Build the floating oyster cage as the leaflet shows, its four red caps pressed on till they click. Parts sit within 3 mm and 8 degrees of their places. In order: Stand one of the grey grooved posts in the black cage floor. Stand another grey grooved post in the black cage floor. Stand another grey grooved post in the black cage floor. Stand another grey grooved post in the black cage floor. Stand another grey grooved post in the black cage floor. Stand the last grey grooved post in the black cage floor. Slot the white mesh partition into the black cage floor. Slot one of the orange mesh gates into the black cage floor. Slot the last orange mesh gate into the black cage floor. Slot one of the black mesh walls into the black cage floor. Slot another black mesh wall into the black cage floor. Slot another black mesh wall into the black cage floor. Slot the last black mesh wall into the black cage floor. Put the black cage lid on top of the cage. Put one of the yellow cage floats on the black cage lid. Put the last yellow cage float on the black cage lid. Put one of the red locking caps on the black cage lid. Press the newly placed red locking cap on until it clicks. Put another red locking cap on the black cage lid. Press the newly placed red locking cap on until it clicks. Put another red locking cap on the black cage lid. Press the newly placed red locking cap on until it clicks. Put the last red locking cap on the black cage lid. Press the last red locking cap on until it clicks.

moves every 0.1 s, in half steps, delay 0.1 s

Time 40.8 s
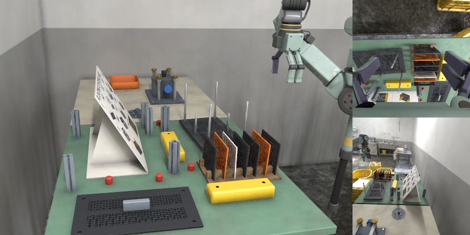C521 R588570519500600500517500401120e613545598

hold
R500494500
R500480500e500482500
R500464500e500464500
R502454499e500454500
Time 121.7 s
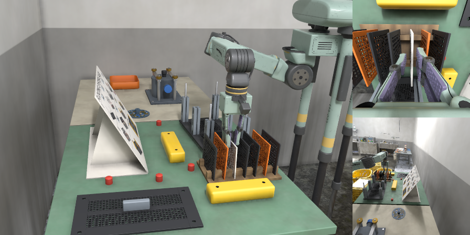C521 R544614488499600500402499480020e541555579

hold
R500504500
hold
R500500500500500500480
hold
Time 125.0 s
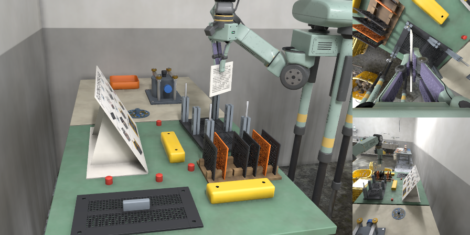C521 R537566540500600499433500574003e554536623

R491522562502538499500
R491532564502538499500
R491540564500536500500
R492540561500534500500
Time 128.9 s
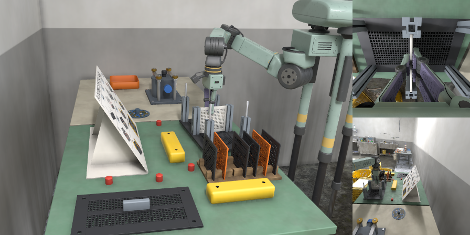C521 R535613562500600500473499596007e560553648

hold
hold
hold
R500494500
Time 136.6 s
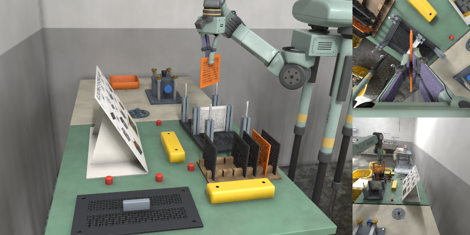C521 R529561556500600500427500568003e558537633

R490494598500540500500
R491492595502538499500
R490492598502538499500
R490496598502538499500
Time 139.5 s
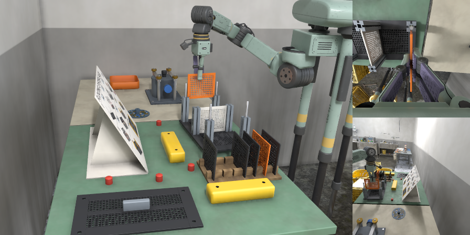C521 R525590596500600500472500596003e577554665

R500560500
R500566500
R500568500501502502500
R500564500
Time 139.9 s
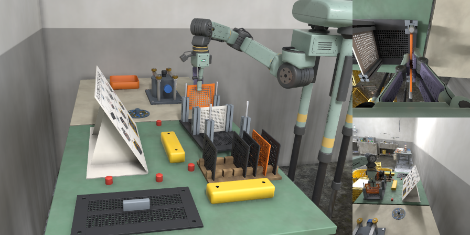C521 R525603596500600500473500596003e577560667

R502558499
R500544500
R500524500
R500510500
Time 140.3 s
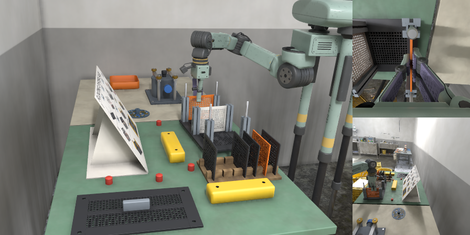C521 R525613596499600500473500596003e577564668

hold
hold
R500502500500500500514
hold
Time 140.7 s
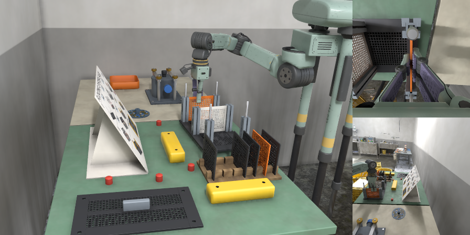C521 R525613596499600500473499596005e577564668

hold
hold
hold
hold
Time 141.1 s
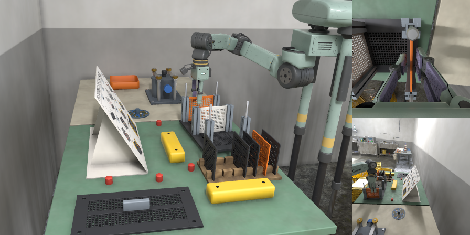C521 R525613595499600500473499596020e577565668

R500492500e498504501
R500480500
R499462498
R501444497500498500500
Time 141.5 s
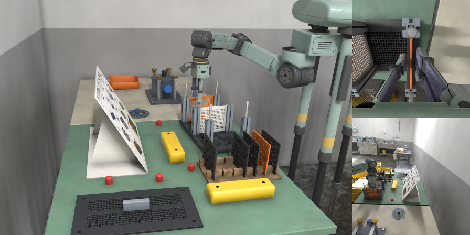C521 R525609595499600500473500596020e577563668

R509442482500492500500
R520456458500482500500
R529474434500472500500
R533486420499466498500
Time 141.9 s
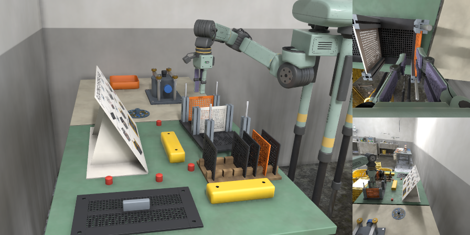C521 R529599587499600500462500592020e573558664

R537492414499464498500
R539494414500464500500
R537494414500464500500
R538494410500462500500
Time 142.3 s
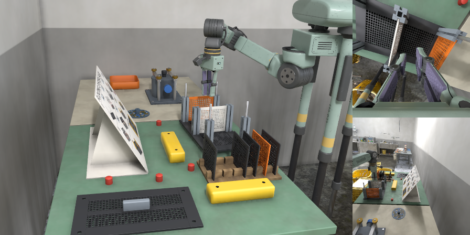C521 R537598569499600500438499579020e563555653

R537494412499462498500
R539494414499462498500e451496432
R539494412500462500500e453496425
R537494414498464501500
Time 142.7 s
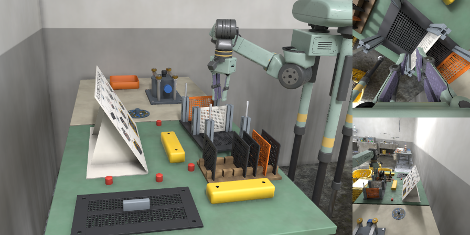C521 R544596550499600501419499559020e552553638

R537494414497464499500
R539496412499464498500
R539500412500464500500
R539504412500462500500
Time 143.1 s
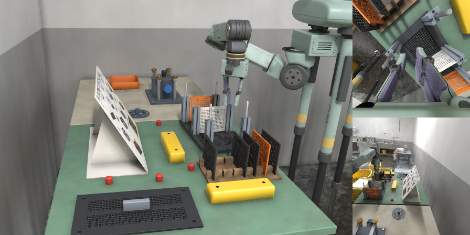C521 R552596532500600501406500535020e545551620

R537510414500464500500
R537516414498464501500
R539518412498462501500
R539516412497462499500
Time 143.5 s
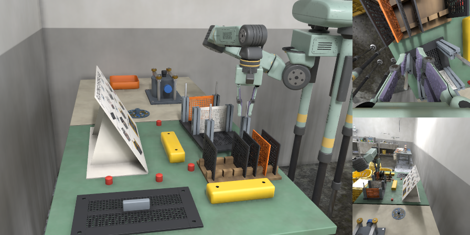C521 R560598514500600501400499509020e541551600

R539518414499464498500
R536522417500466500500
R529524434498472501500
R517526457498482501500
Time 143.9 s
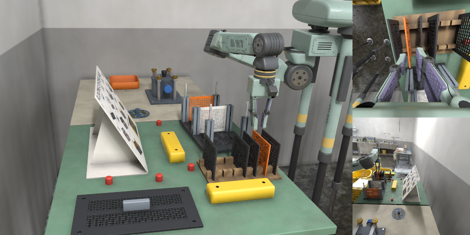C521 R568603496500600501401500484020e541554581

R506522481498492501500
R502510493
hold
hold
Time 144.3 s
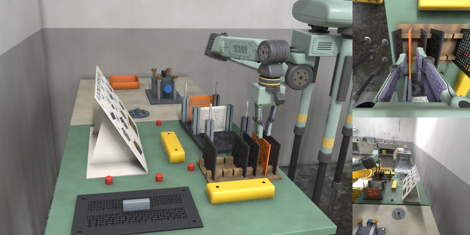C521 R569606494500600500402500480020e541555579

hold
R501510502
R501522502
R500534500e492524501
R500540500
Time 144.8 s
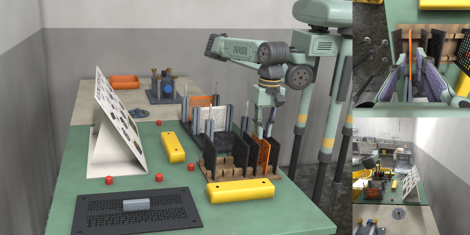C521 R569609494500600500402500481020e540557579

R500536500
R500526500
R500514500
hold
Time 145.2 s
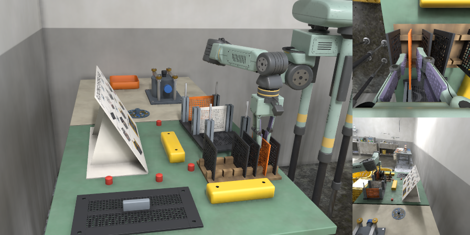C521 R569615494500600500402500481020e540560579

hold
R500498500500498500480
hold
hold
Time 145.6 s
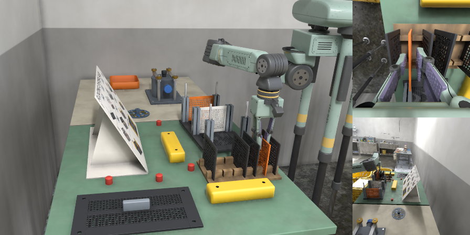C521 R569615494500600500402500480015e540561579

hold
hold
hold
hold
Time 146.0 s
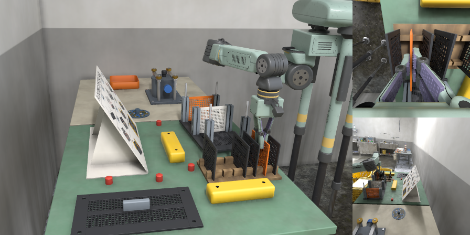C521 R569615494500600500402500480003e540561579

hold
R500498500
R500486500
R500468500
R500446500
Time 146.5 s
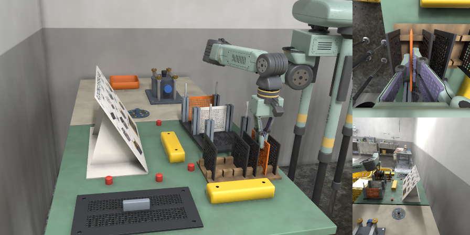C521 R569613494500600500402500480003e540559579

R500428500
R500410500
R500402500500502500500
R497412505500506500500
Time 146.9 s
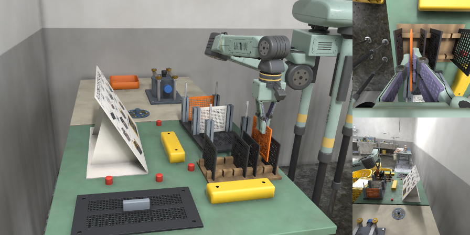C521 R569597494500600500402500480003e543551578

R493432511500512500500
R485448519500524500500
R481456525500532500500
R478458530500538500500
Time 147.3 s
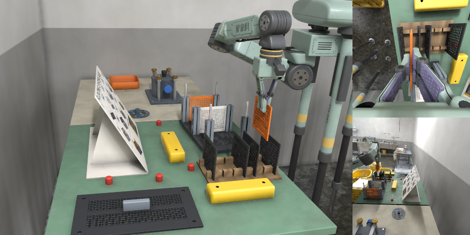C521 R567583497500600500400500492003e545544582

R478458530500538500500
R478460530502538499500
R478460528502538499500
R478458528500538500500
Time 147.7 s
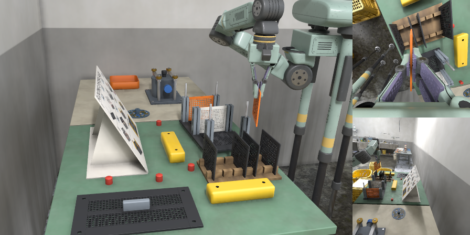C521 R562575503500600500402500520003e548538589

R478458530500536500500e511480528
R478458530500538500500e503492522
R476460531500538500500e499502515
R476466531502538499500e502496518
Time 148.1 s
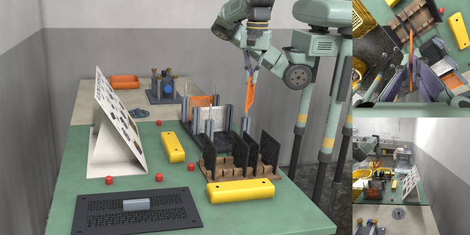C521 R558565509500600499411500546003e549536594

R478472530502536499500
R478478530501538502500
R478486530501538502500
R478494530500538500500
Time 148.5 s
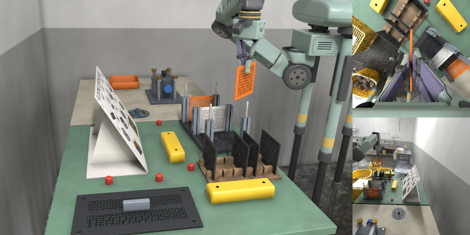C521 R553560516500600500427500569003e551533600

R478498530500538500500e498506526
R478502528500536500500e490520520
R478504528502536499500e495514523
R478508530502536499500
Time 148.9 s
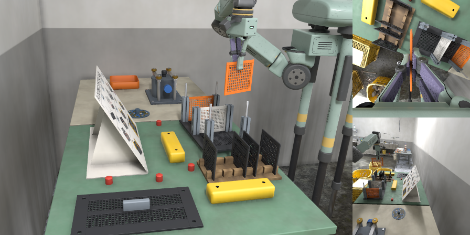C521 R548560522500600500449500586003e550535606

R480514530500536500500
R483526525500530500500
R487532517500520500500
R492530507500512500500
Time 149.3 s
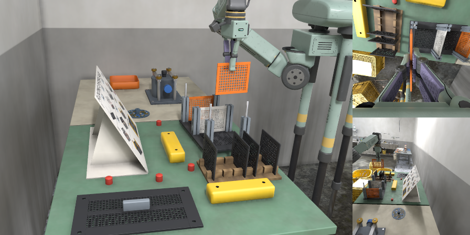C521 R545564528500600500470500595003e551535612

R499524503
hold
R500504500
hold
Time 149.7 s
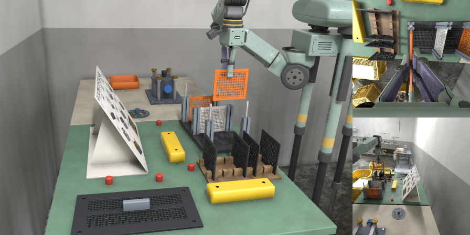C521 R544568528500600500474500596003e551536613

hold
R502512499500498500500
R504528499
R502548499
R499558498
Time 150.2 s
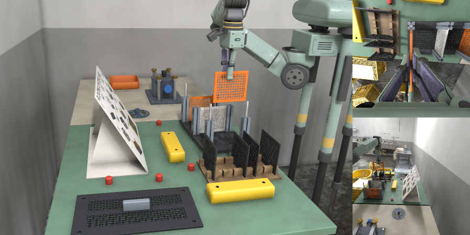C521 R544572528500600500473500596003e550538614

R500560500
R500552500
R500536500
R500520500
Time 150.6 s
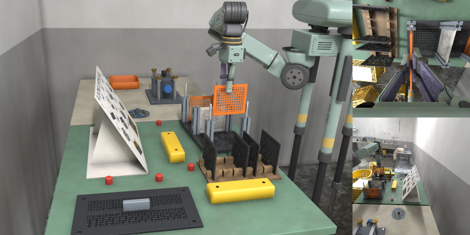C521 R544584528500600500473500596003e548543616

R500512500
R498512501
hold
R500502500
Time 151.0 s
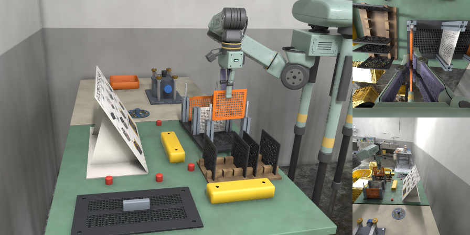C521 R544587528500600500473500596003e547544617

hold
hold
R500514500e494514502
R500530500
R500550500
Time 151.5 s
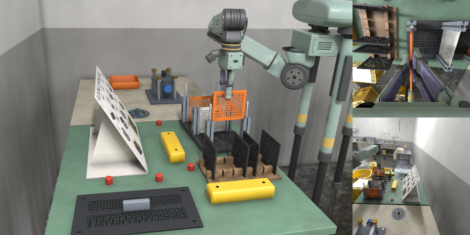C521 R544588528500600500473500596003e547546617

R500560500
R500566500
R500566500
R500566500
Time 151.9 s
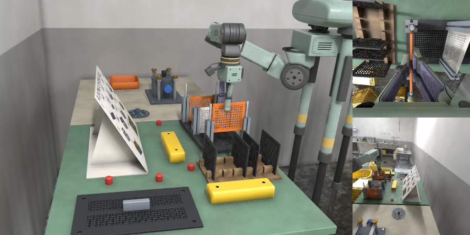C521 R544601528500600500473500596003e545551618

R500560500
R500542500
R500524500
R498512501
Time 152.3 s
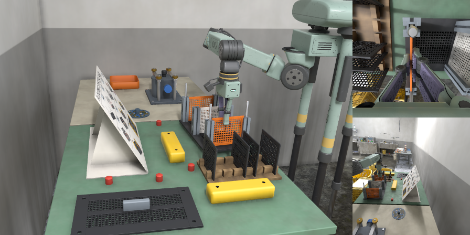C521 R544612528500600500473500596003e543555618

hold
R500500500
hold
R500500500500500500514
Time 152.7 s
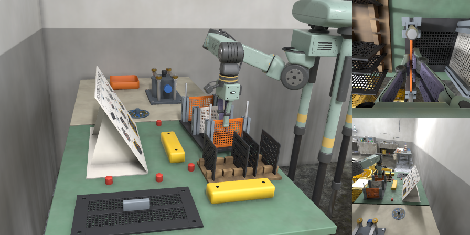C521 R544613528500600500473500596003e543555618

hold
hold
hold
R500498500
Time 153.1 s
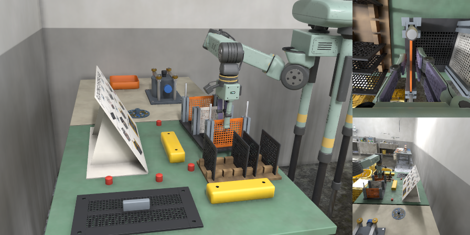C521 R544613528500600500473500596020e543555618

R500486500
R500468500
R501450497500496500500
R502442493500490500500
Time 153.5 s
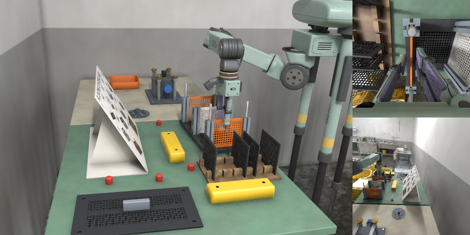C521 R544607528500600500472500596020e544553618

R505452482500480500500
R506470473500470500500e490504468
R506484467500464500500e486512463
R508492466500462500500e490506461
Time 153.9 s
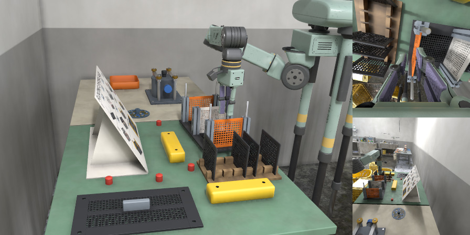C521 R545599523500600500454500589020e543552613

R510496465500460500500e491506461
R508500466500460500500
R506502467500460500500
R507502464500460500500
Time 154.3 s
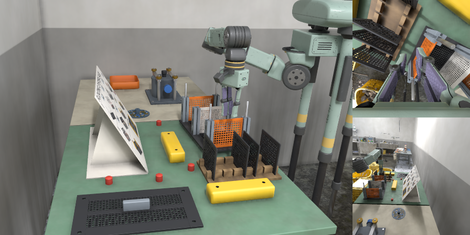C521 R547599516500600500430500572020e541554604

R508504466500462500500
R508504466500462500500
R508504466500462500500
R508502466500462500500
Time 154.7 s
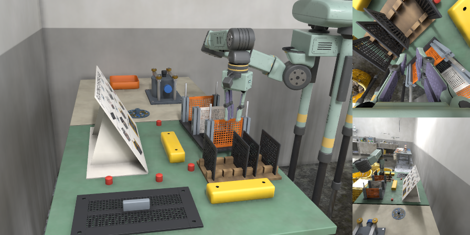C521 R548600509501600501413500550020e540556596

R507504464500460500500
R507504464498460501500
R508504466498460501500
R507502468500462500500
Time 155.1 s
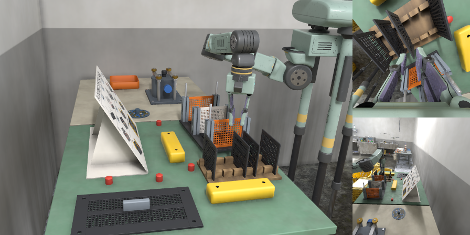C521 R550600501500600500403500522020e539558589

R508504466500462500500
R508506466500462500500
R508512466498462501500
R507516468498464501500
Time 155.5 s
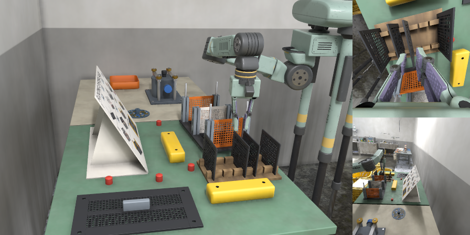C521 R551602494500600501400500494020e539560581

R507520475500472500500
R503520484500482500500
R502514493
hold
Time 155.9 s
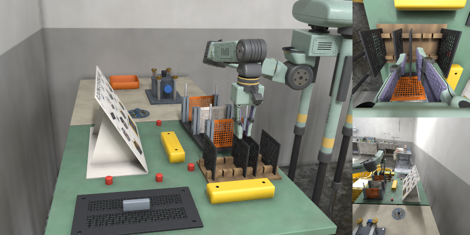C521 R552606490500600501402500479020e539562577

hold
hold
R500508500
R499520503
R499534503
